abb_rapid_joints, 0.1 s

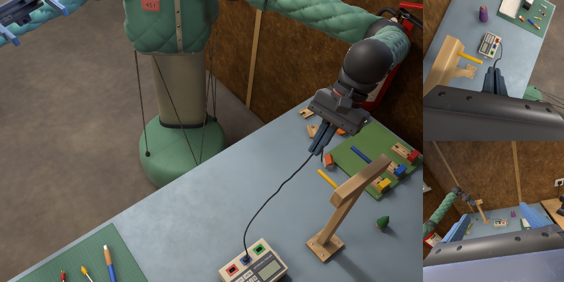R joints 59 58 -21 134 -103 50 28, 635 -197 569, 66 75 -7, 74 -66 -7, 110. L joints 77 61 -51 99 -89 88 -6, 824 400 384, 37 -34 -86, -68 -73 0, 3. Torso joints 686. Camera 1290 169 1029, -60 0 -80, 0 100 0
T_ROB_R: MoveAbsJ [58.8,58.1,-20.7,133.5,-103.2,49.9,27.7], vmax, fine, tool0;
T_ROB_R: g_MoveTo 110.0;
T_ROB_L: MoveAbsJ [77.3,60.8,-51.1,99.4,-88.7,87.8,-6.2], vmax, fine, tool0;
T_ROB_L: g_MoveTo 2.5;
Set_torso [685.8];

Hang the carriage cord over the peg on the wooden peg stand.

T_ROB_L: MoveAbsJ [77.7,59.8,-51.3,96.5,-89.0,88.1,-8.2], vmax, fine, tool0;
T_ROB_L: g_MoveTo 0.0;
